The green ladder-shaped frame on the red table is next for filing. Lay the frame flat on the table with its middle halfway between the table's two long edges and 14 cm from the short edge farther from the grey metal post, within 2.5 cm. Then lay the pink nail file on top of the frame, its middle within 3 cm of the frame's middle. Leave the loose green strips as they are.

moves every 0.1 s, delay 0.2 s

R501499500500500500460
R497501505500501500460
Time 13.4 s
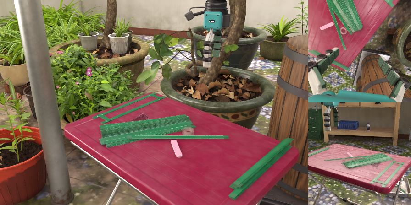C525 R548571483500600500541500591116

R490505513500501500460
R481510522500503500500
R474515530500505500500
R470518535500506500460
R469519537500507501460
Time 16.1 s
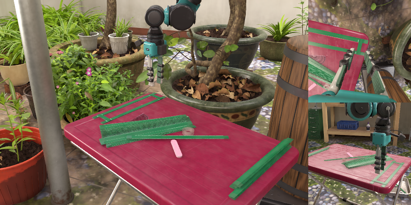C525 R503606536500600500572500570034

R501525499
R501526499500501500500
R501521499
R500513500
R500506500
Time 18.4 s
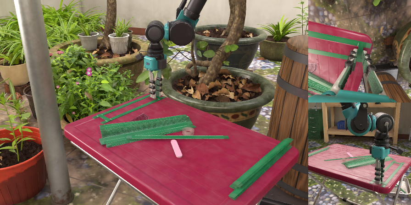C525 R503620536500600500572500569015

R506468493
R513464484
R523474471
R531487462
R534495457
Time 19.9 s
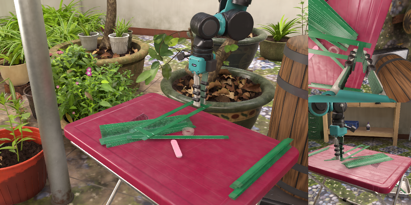C525 R544606481500600501572500569015

hold
R499499501
R500499501
hold
hold
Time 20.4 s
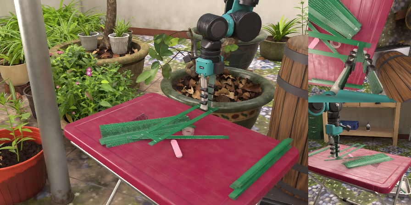C525 R545606479500600500572500569015

hold
R500498502
hold
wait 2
R499499491500494500500
R496500482500488500500
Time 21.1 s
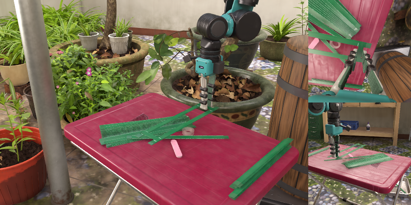C525 R545606479500600500572500569015

R495500478500484500500
R495500478499482501500
R496499479499482501500
R496499481499482500500
R496499482499481500500
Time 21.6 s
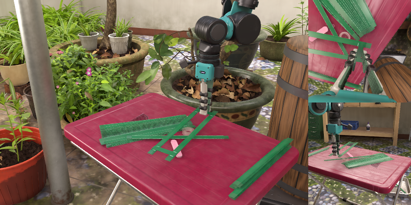C525 R542607468500600500549500587015

R496499482500481500500
R497499484500482501500
R497499485499482501500
R497499485499482500500
R497499485500482500500
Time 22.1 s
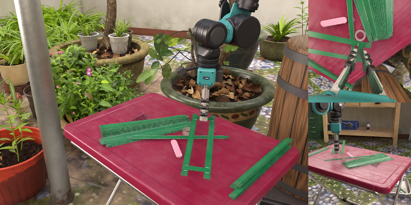C525 R540607459500600500516500599015

R497499486500482500500
R497499486499482501500
R497499486499482501500
R497499486500481500500
R497499486500481500500
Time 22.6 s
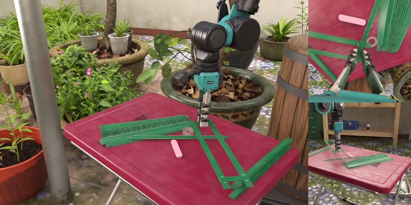C525 R538607451500600500482500598015

R497499487499482500500
R497499487499482500500
R497499487500482500500
R498499487500482501500
R498499487499482501500
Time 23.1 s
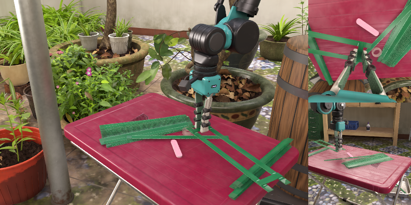C525 R535608443500600500449500586015

R497499487499482500500
R497499487500482500500
R497499487500482500500
R498499487500481500500
R498499487500481500500
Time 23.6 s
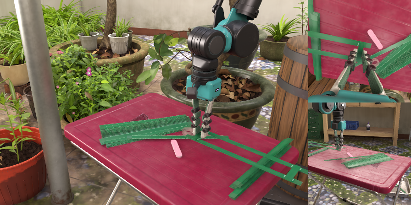C525 R533608436500600500423500564015

R497499487500482501500
R497499487499482500500
R497499487499482500500
R497499487500482500500
R497499486500482500500
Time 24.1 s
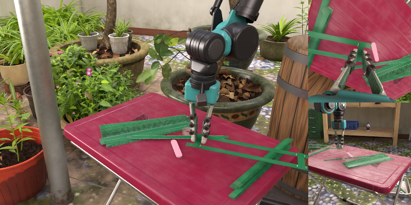C525 R531608429500600500406500533015

R497500486500482500500
R497500486499482501500
R497500486499481501500
R497500486500481500500
R497501485500482500500
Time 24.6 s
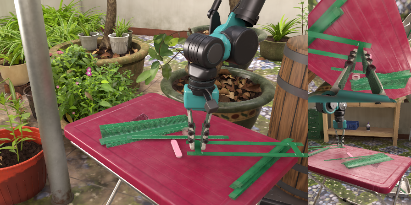C525 R529609421500600500400500499015

R497501484500482500500
R497501484500482500500
R497501484500482500500
R496502483499482500500
R496503482499482500500
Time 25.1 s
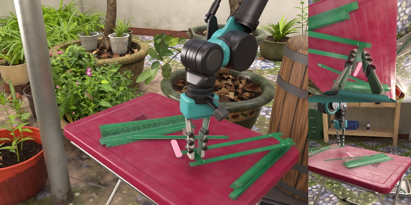C525 R527611413500600500406500465015

R496504481500481501500
R496504479500482501500
R495505479499484500500
R496505482499486500500
R498503489500492500500
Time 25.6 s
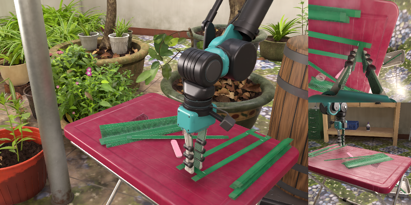C525 R524614402500600500423500436015

hold
hold
hold
R500505501
R499511502
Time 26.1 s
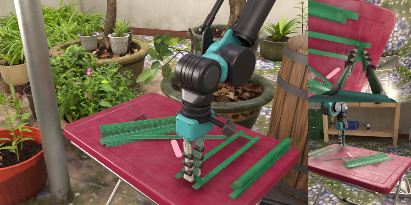C525 R523615399500600500428500431015

R499512502
R501508501500500500511
R501504501
hold
hold
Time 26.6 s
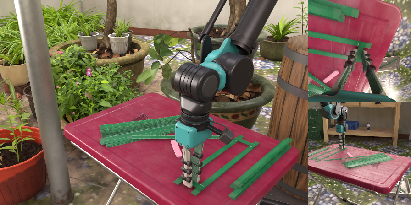C525 R523620399500600500428500431016

hold
hold
hold
hold
R501490501500500500508
R500480503500501500500
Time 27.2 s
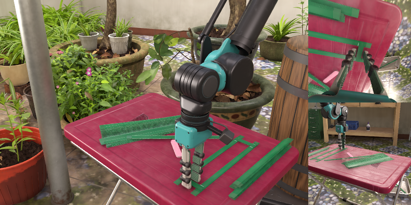C525 R523620399500600500428500431026

R499470510500506500500
R497466518500511500500
R496472526500515500500
R494481532500516500500
R493489534500517500500
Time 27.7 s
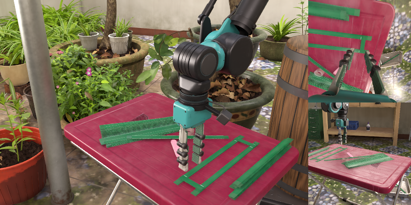C525 R522607407500600500419500442034

R494495534500517500500
R494498535500517500500
R493499536500516500500
R494502536501515500500
R494505535501514500500
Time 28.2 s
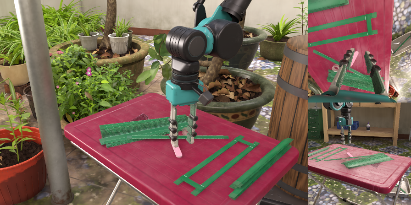C525 R518605425500600499405500470034

R495508529500510500500
R496509521500507500500
R498505511
hold
hold
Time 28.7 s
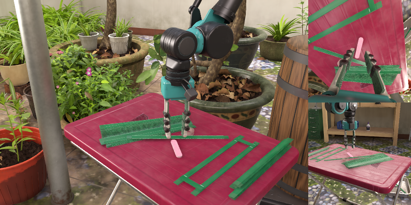C525 R516609439500600499401500487034

R501498500
R501500500
R501507500
R501515500
R502520500
R502520500
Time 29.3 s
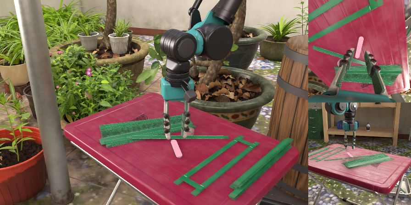C525 R516612439500600500401500486034

R501516500
R501511500
R501505500
hold
R501502500500500500490
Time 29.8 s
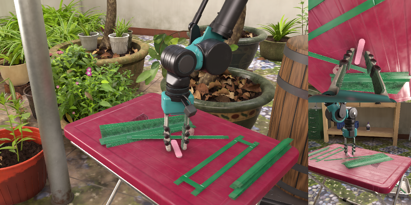C525 R517620439500600500401500486034

R501502500500500500490
R501502500500500500490
hold
hold
R501502500500500500487
hold
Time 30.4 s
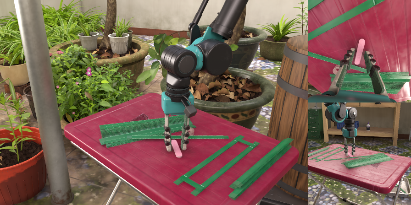C525 R517620439500600500401500486024

hold
hold
hold
hold
hold
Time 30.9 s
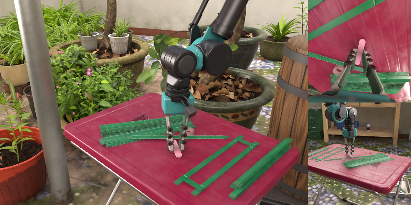C525 R517620438500600500401500486017

R501501501500500500495
hold
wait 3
R502493500
R504484499
R511476495500495501500
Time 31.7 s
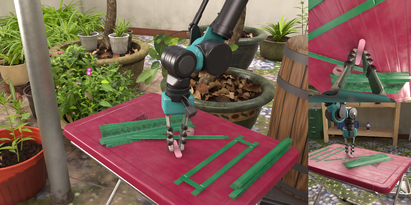C525 R517620438500600500401500486017

R518473492500489501500
R523479489500485500500
R526487487500484499500
R527493487500483500500
R526497488500483500500
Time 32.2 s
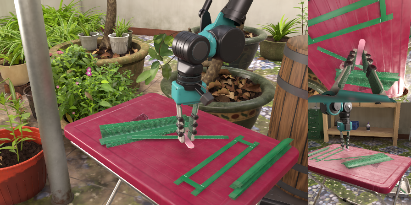C525 R526610433500600500406500467017

R525499487500483500500
R526501487500483499500
R527503486500484499500
R527506487500486500500
R523509489500489500500
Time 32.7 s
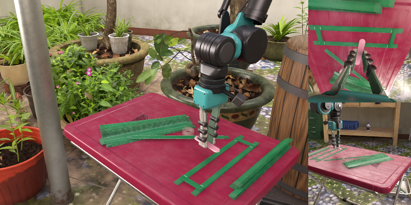C525 R540610426500600500421500439017

R516510493500493500500
R508506496
hold
hold
hold
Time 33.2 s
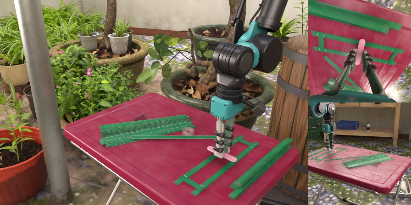C525 R547614422499600501428500431017

R501505501499500500500
R502511501
R501512501
R501508500500500499511
R501504500
R500501501500500500500
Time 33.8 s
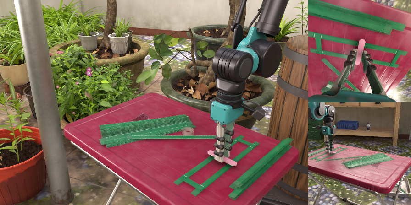C525 R547619422500600500428499431017

R500499501
hold
R501498500
hold
hold
R501489500
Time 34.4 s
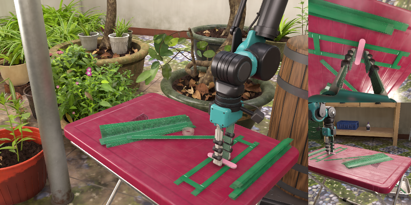C525 R547620422500600500428500431028

R501478501
R502467502
R504459504
R509454507
R512454510
R514457512
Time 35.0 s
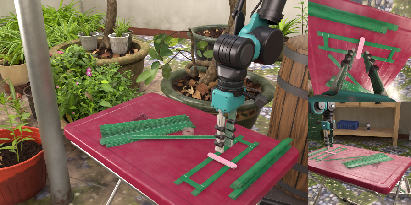C525 R548605423500600500428500430028

R516461513
R515467512
R512474510
R507485506
hold
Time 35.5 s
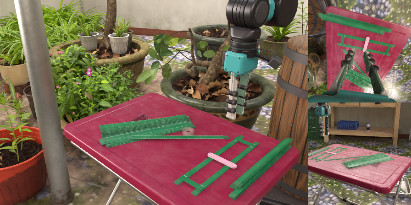C525 R556585429500600500428500430028

hold
hold
hold
hold
hold
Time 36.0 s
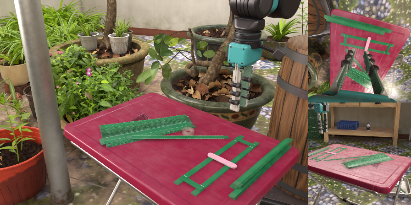C525 R557582430500600500428500430028

hold
hold
hold
hold
hold
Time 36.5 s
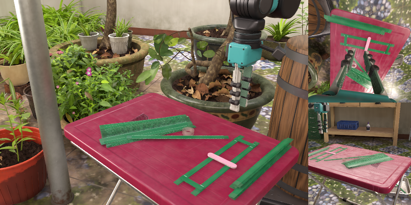C525 R557582430500600500428500431028

done
